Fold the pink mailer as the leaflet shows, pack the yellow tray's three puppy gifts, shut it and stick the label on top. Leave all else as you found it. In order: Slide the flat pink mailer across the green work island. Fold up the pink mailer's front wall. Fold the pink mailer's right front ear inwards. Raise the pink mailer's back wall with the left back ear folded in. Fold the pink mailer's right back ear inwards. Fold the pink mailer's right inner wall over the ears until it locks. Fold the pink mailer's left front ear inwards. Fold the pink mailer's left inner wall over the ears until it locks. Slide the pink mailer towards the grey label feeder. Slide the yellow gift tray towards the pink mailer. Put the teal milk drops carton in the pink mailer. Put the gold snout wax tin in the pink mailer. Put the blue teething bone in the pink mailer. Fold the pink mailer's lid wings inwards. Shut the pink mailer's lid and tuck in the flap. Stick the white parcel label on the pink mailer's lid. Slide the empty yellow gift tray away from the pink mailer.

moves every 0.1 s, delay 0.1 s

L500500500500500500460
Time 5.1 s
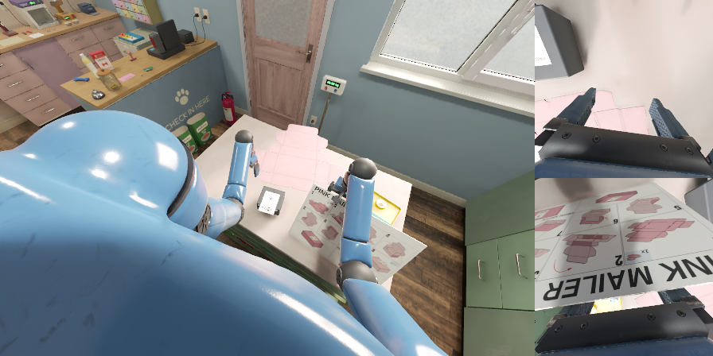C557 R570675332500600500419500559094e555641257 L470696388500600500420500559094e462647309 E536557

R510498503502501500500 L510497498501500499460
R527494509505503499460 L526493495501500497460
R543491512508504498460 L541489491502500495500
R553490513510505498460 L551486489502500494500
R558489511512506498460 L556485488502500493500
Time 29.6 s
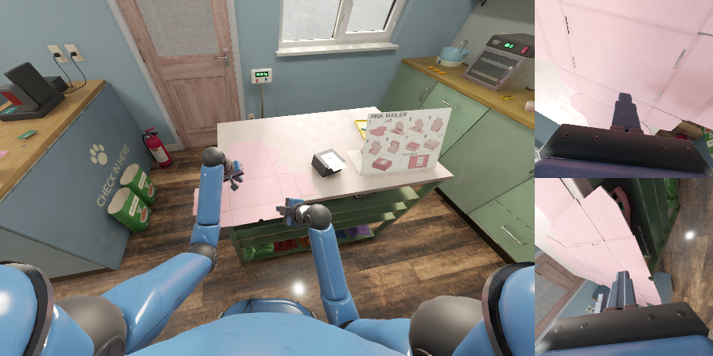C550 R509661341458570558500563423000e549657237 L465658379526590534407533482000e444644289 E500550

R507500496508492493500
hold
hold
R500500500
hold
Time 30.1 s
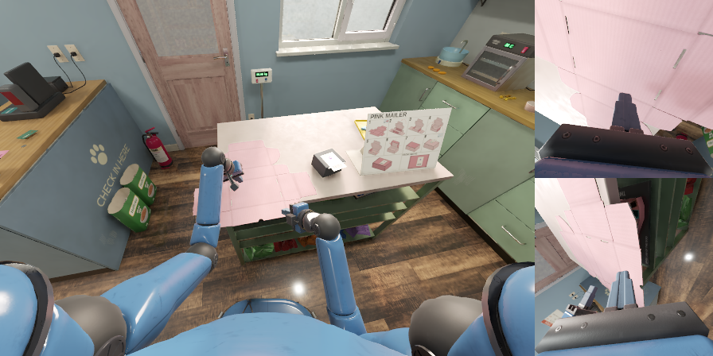C550 R512661340459568560514570430000e550657234 L465658379526591534407533482000e444644289 E500550

hold
R501500499
L501499499
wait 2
L500500500
hold
R497506496 L503508499497501499500
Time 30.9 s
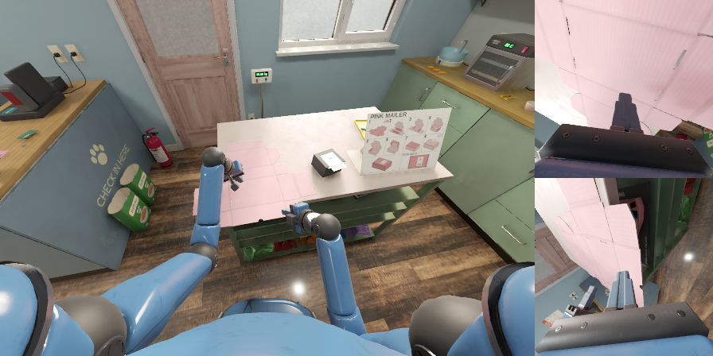C550 R512661340459568560514570430000e550657234 L465658378526591534407533482000e444644289 E500550

R492518489 L508521496490504498500
R488531486 L509530494487505498500
R486539488 L506531496491503498500
R487538499 L503526498495502499500
R490530516 L501519499
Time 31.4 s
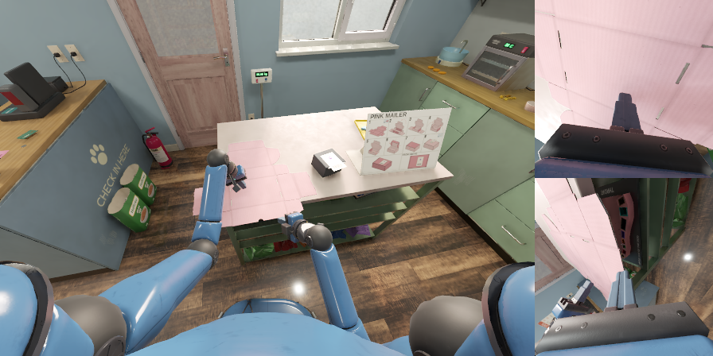C550 R507675335459568560514570430000e554655226 L468671377530594518407533482000e444643291 E500550

R494510523 L500512500
R497483517
R498467514499501500500
R496462519497501499500
R493466526495500499500
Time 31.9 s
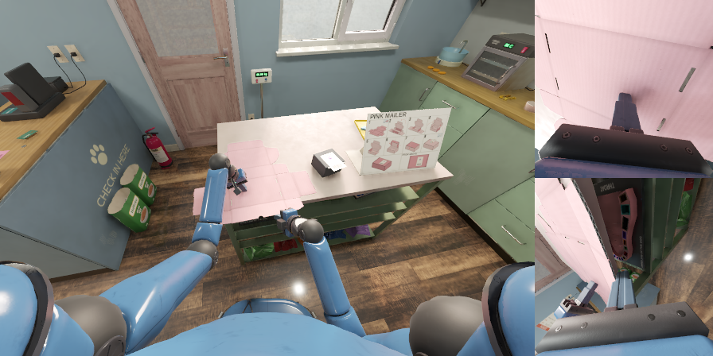C550 R504674343459569560514570430000e551657235 L468674377530594518407533482000e444643291 E500550

R491474532492500499500 L501505497
R491484536489500498500
R491493538487500497500
R492501536487500498500
R494507531488500498500
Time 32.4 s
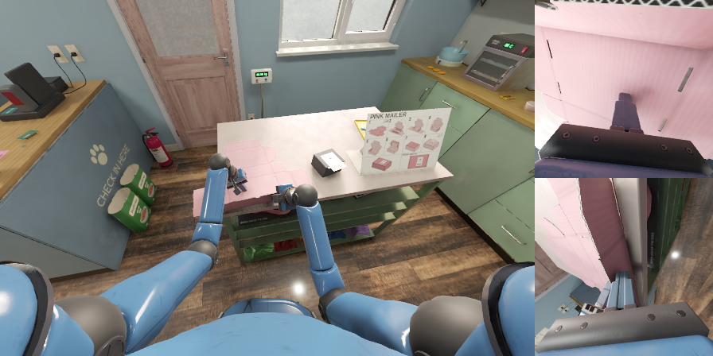C550 R501662361462581546516554417000e541653270 L468674377530594518407533482000e444644291 E500550

R496508521492500498500
hold
R500501502499500500500
hold
hold
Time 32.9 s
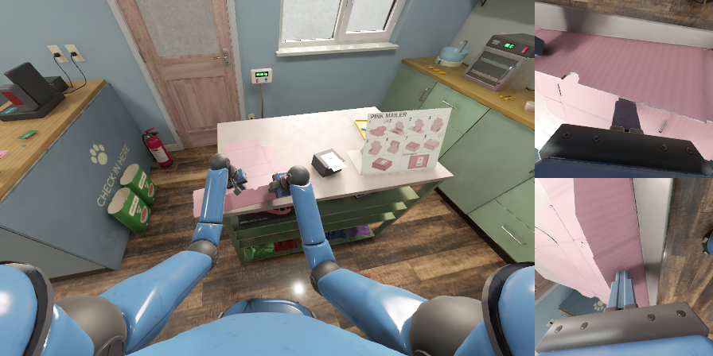C550 R499664368464586537517545412000e539650278 L468674377530594518407533482000e444644291 E500550

R514497496499496500540
R529494491498493500540
R541501484496494500540
R547511477493497500540
R549516473492498499540
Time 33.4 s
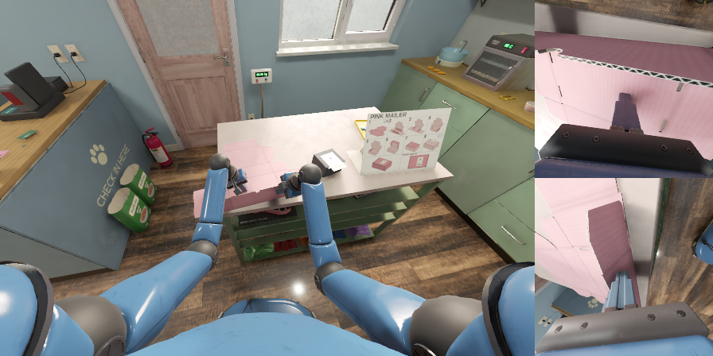C550 R512664362461587530524541412004e545651274 L468674377530594518407533482000e444644291 E500550

R546517476492499499540
R530513494494499499540
R510507514497499499540
R490502525499500499500
R475501526
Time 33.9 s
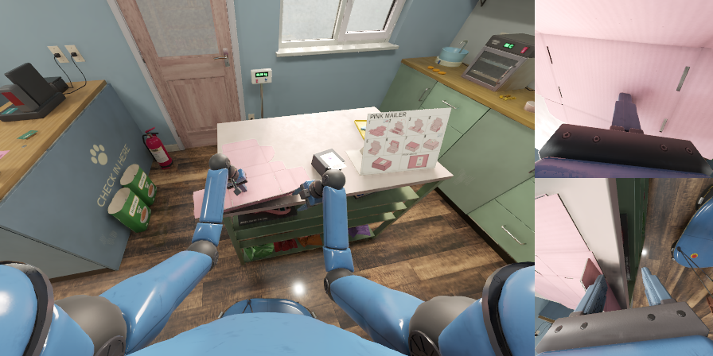C550 R528671358461590520526532409069e549651274 L468674377530594518407533482000e444644291 E500550

R465500516
R462500506
R466500499
R471499495499500501460
R483498495496499500460
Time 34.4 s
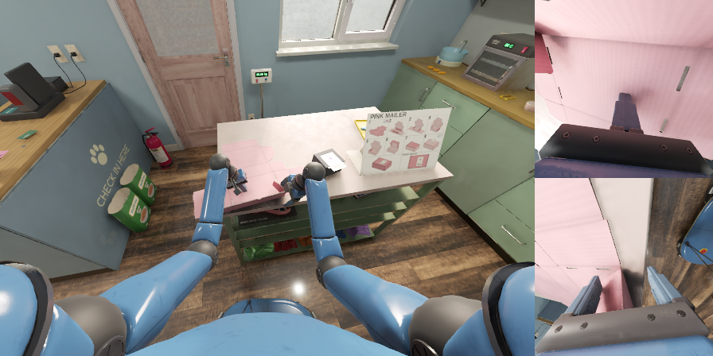C550 R510671365462590520526531408080e543649280 L468674377530594517407533482000e444643291 E500550

R494497496493499500460
R499496498494500500460
R499496499498500500460
R498495500500500500460
R499495499500500500490 L499500499
